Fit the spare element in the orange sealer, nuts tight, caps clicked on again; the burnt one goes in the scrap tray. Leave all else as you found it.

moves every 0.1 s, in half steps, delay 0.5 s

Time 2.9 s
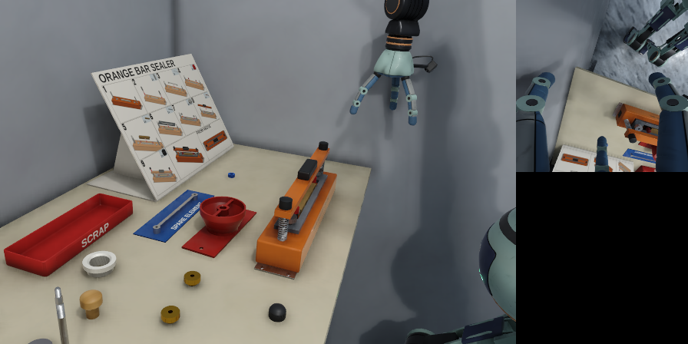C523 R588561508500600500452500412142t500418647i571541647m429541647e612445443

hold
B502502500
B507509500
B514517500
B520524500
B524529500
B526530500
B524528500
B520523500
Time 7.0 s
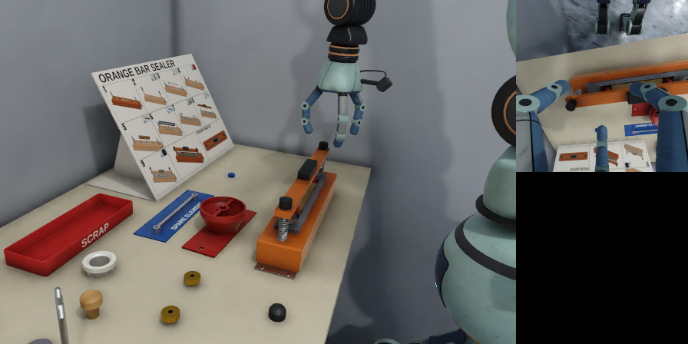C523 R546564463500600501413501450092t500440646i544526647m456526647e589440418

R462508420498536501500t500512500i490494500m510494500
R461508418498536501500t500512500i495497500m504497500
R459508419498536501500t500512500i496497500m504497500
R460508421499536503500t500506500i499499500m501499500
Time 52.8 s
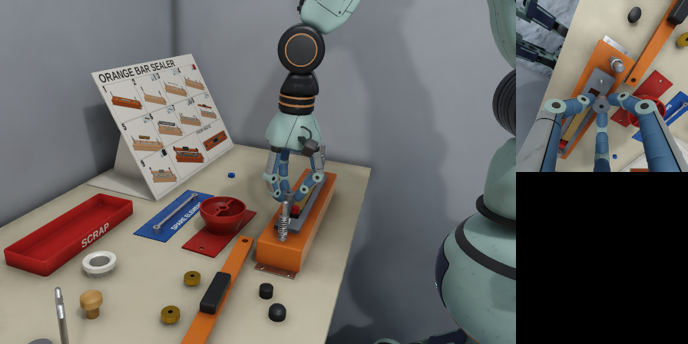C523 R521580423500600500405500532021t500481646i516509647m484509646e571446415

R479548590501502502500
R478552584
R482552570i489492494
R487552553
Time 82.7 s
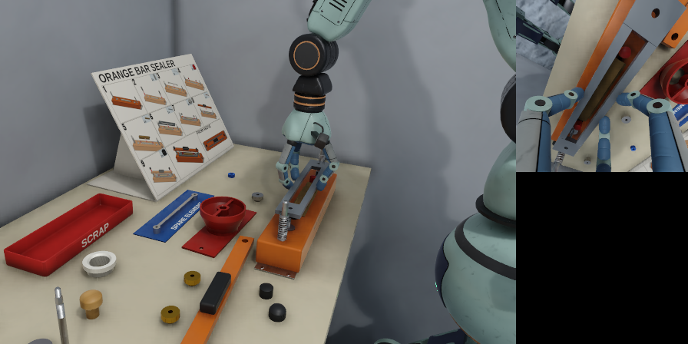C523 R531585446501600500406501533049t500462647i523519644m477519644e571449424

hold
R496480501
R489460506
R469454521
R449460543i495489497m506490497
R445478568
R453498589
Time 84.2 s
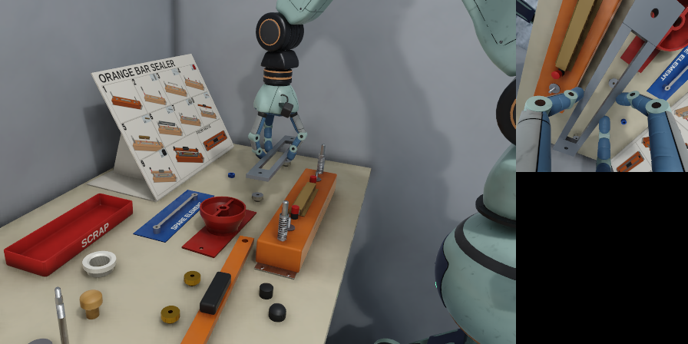C523 R516579472502600499406503533049t500462647i523518645m477518645e565456434

R505542526
R501530508
R500516500
hold
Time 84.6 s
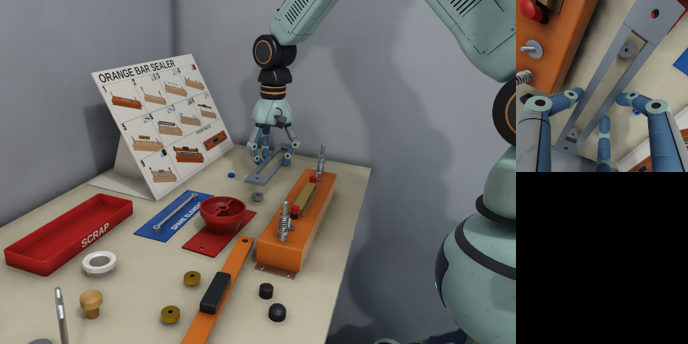C523 R517592491503600499406503533049t500462647i523519645m477518645e558468448

hold
R500500500t500508498i497495498m503496498
R501500502t500499500i500499500m501500500
Rt500498500i502501500m498501500
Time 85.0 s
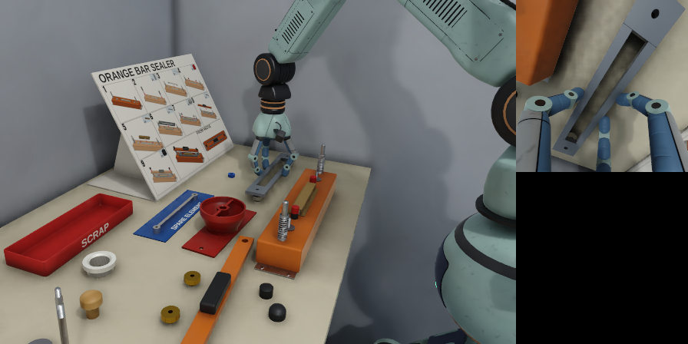C523 R518601498503600499406503534049t500462647i523519645m477518645e556476454

R500494500t500496500i504502500m496502500
R500474500t500493500i512505501m488504501
R501450496t500493500i514503501m487503501
R508436474t500499500i510501501m490502501
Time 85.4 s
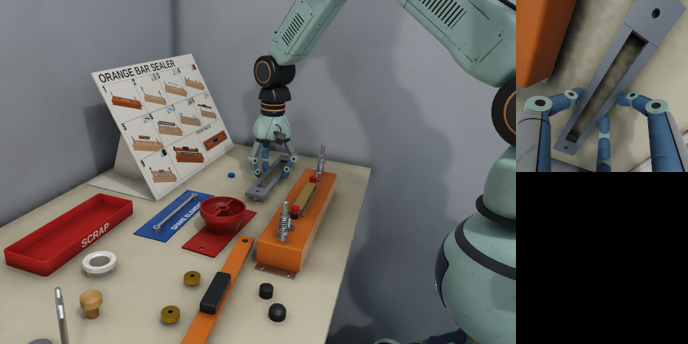C523 R518602498503600500406503534049t500462647i522519645m477519645e556476454

R514434449m495500501
R519446428499500498500i502499501
R522464416
R523478409
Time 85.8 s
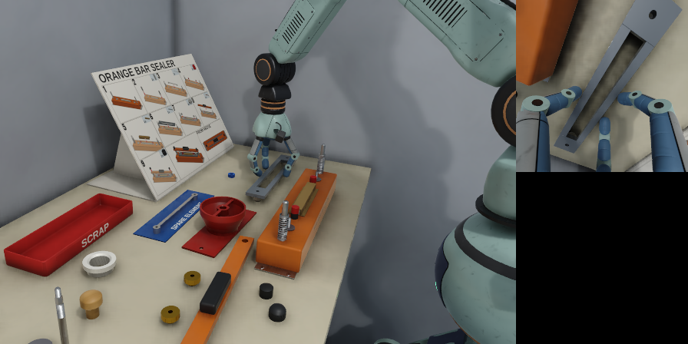C523 R517599498503600500406503534059t500457647i527521645m472521645e557474453

R526486406
R526492404497498497500
R525498407
R525504409
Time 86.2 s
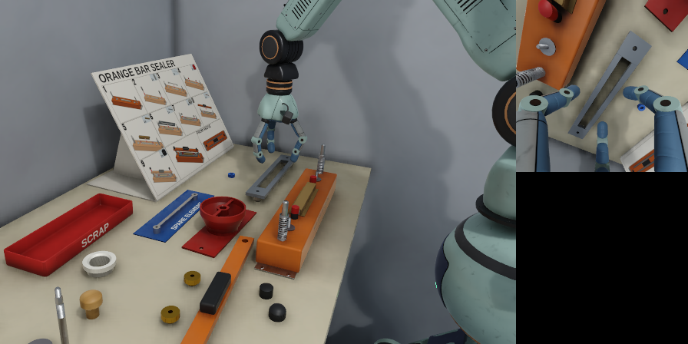C523 R520586488503600500406503534072t500455647i537522646m462522646e562463444

R524506411
R519508428
R513510451
R508506474
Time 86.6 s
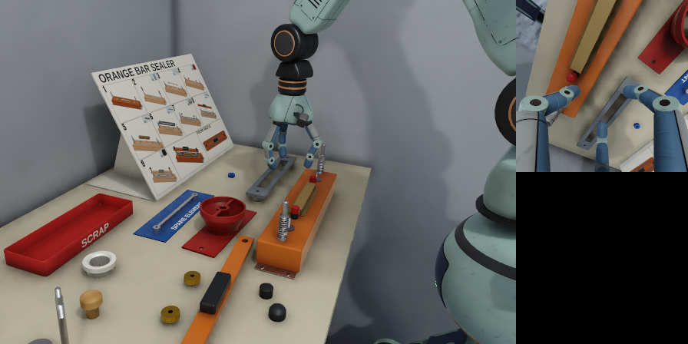C523 R526583468504600500406504533072t500455647i538522647m462522646e567453433

hold
hold
hold
hold
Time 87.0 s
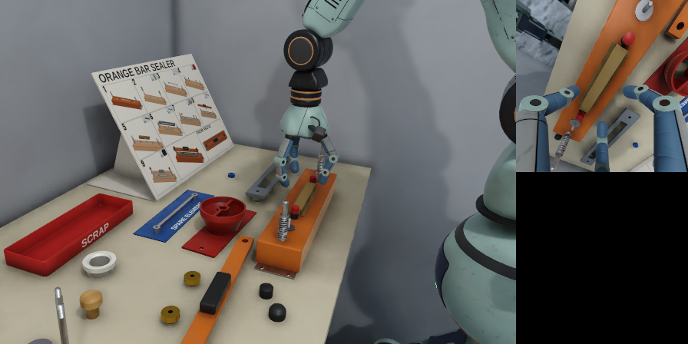C523 R531584449504600500406504533072t500455647i538522647m462522646e571449425

R500516500499500498500t500512500i489494500m510494500
R499530498497500499500
R497532499t500512500i490494500m510494500
R500526500t500504499i495497499m504497499
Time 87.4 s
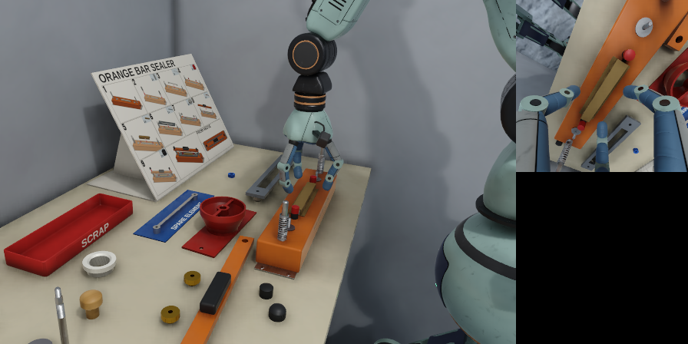C523 R532585446504600499406504533072t500455647i538522647m462522646e571449424

R502516499t500503500i498498500m503498500
Rt500503499i496497499m503498499
Rt500502500i499500500m501499500
R500500500t500503499i496498499m503498499
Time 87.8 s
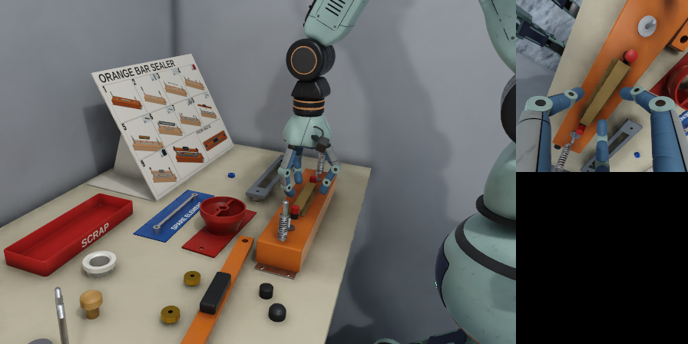C523 R532588446505600498406506533056t500464647i531518647m469518647e568451426

Rt500500501i501501500m500500501
hold
hold
Rt500499500
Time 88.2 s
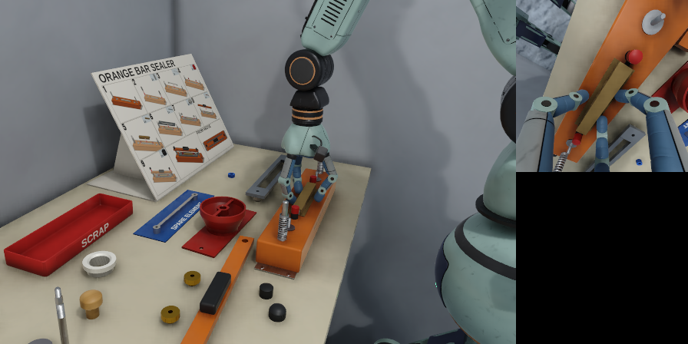C523 R532592446505600498406505533044t500470646i526514647m474515646e565453427

Rt500503501i498498501m502499501
hold
Rt500503501m503499501
Rt500503501i496498500m503499501
Rt500503501m503498500
Rt500504501i496498500m504498500
Rt500505500i496498499m505497499
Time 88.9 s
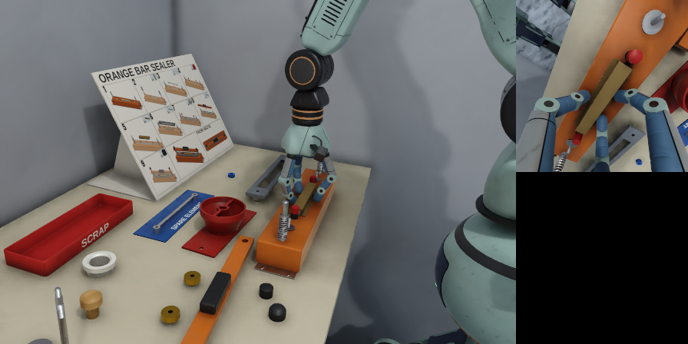C523 R532592446505600498406505533041t500472648i525514647m475514647e566453427

Rt500506499i495497499m506497498
Rt500507498i495496498m506497498
Rt500508498i495495498m505496498
Rt500508497i496494497m505495497
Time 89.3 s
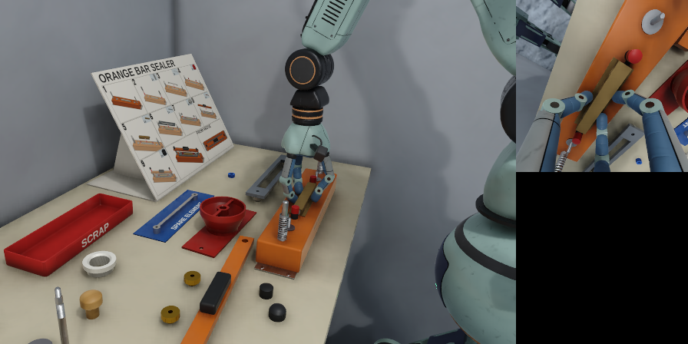C523 R532591446505600498406505533034t500476649i522513647m477513648e566452427

Rt500509497i496493498m504494498
hold
R500498500
R500486500
R500470500
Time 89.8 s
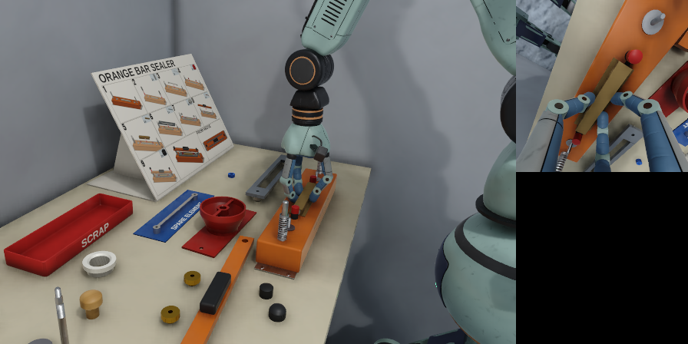C523 R532592446505600498406505533026t500480649i518512647m482512647e566452427

R500450500
R499440503
R494450519
R487468541
R475488568
R468502592
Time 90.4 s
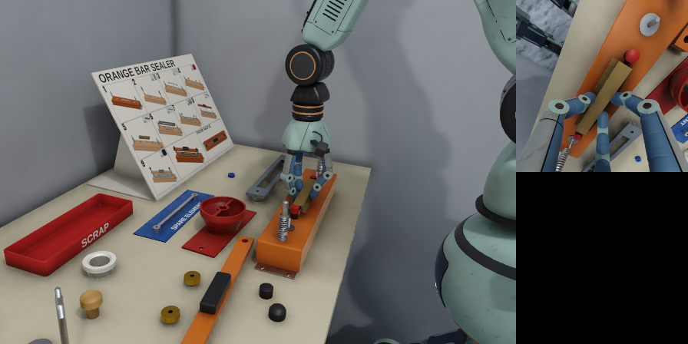C523 R532588446505600498406505533026t500480649i519512647m482512647e568451426

R467512605
R467518605
R465522601
R466526603
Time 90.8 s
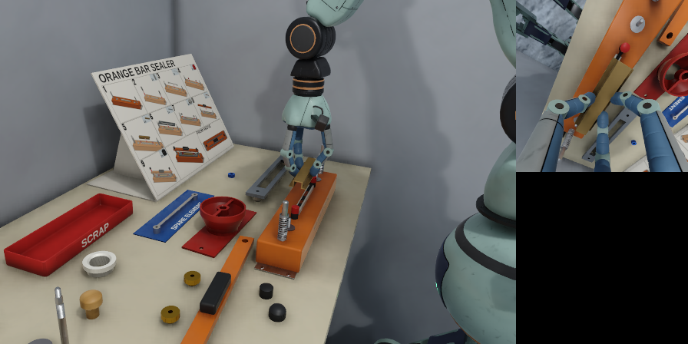C523 R531578450505600498406505533026t500480649i519512647m482512647e574447423

R466528603
R466530603
R467532600
R467536600
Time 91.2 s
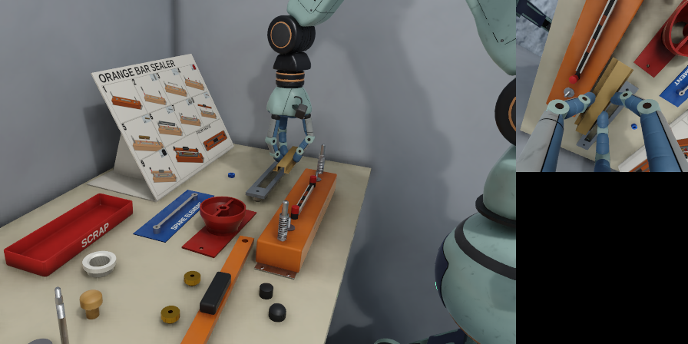C523 R524579471505600497406506533026t500480649i519512647m482512647e567454434

R467540600
R467546594503502501500
R473552579
R478556565
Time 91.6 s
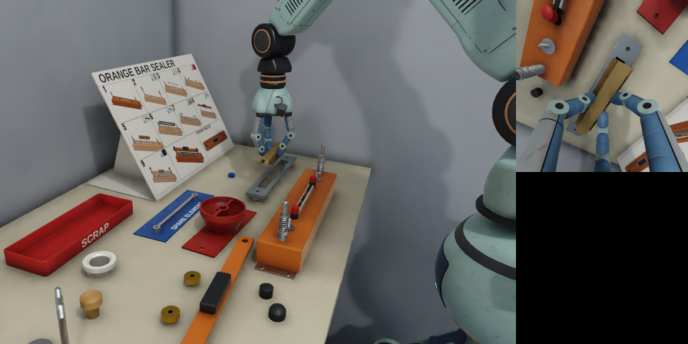C523 R516585494506600497406506533026t500480649i519512647m482512647e560467448

R488546538
R494534513
R498516501
hold
